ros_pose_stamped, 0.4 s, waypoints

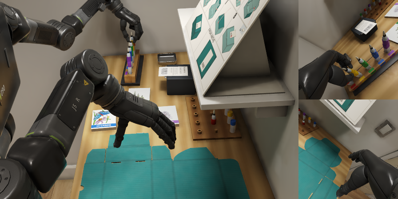R 408 -199 261, 0 0 -100, 100 0 0, 96, tips 15 -12 123, 21 106 124, 4 106 125, -13 107 122, -28 104 102. L 419 667 130, 0 0 -100, -95 32 0, 12, tips 16 -33 124, 24 -61 125, 5 -60 125, -10 -43 56, -22 -42 51. Base. Camera 384 -882 807, 5 84 -54, 99 -9 -5
right_pose: {position: {x: 0.4079, y: -0.1989, z: 0.2614}, orientation: {x: 0.707, y: 0.707, z: 0.002, w: 0.001}}
right_gripper: {position: 0.0960}
right_thumb: {thumb_x: 0.0149, thumb_y: -0.0121, thumb_z: 0.1231}
right_index: {index_x: 0.0211, index_y: 0.1057, index_z: 0.1242}
right_middle: {middle_x: 0.0039, middle_y: 0.1063, middle_z: 0.1253}
right_ring: {ring_x: -0.0125, ring_y: 0.1067, ring_z: 0.1216}
right_little: {little_x: -0.0281, little_y: 0.1044, little_z: 0.1022}
left_pose: {position: {x: 0.4190, y: 0.6672, z: 0.1304}, orientation: {x: -0.582, y: 0.813, z: -0.001, w: 0.000}}
left_gripper: {position: 0.0120}
left_thumb: {thumb_x: 0.0160, thumb_y: -0.0334, thumb_z: 0.1240}
left_index: {index_x: 0.0240, index_y: -0.0606, index_z: 0.1252}
left_middle: {middle_x: 0.0051, middle_y: -0.0603, middle_z: 0.1245}
left_ring: {ring_x: -0.0100, ring_y: -0.0429, ring_z: 0.0558}
left_little: {little_x: -0.0220, little_y: -0.0419, little_z: 0.0506}
base: {forward: 0.0000, left: 0.0000, turn_left: 0.000}

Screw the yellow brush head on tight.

right_pose: {position: {x: 0.4071, y: -0.1991, z: 0.2617}, orientation: {x: 0.707, y: 0.707, z: 0.002, w: 0.000}}
left_pose: {position: {x: 0.4178, y: 0.6669, z: 0.1307}, orientation: {x: -0.788, y: 0.615, z: 0.000, w: 0.000}}
left_gripper: {position: 0.0229}
left_thumb: {thumb_x: 0.0155, thumb_y: -0.0282, thumb_z: 0.1240}
left_index: {index_x: 0.0231, index_y: -0.0659, index_z: 0.1252}
left_middle: {middle_x: 0.0052, middle_y: -0.0657, middle_z: 0.1245}
left_ring: {ring_x: -0.0100, ring_y: -0.0413, ring_z: 0.0599}
left_little: {little_x: -0.0215, little_y: -0.0403, little_z: 0.0537}
base: {forward: -0.0001, left: 0.0000, turn_left: 0.000}
